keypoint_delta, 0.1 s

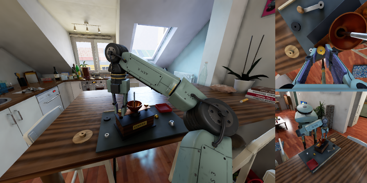R -82 223 379, -2 100 0, 98 2 -19, 24. Base. Head 13 19. Camera 352, 0 32 95, 100 0 0

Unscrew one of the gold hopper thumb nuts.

R503500500507500482493500522 B500500500
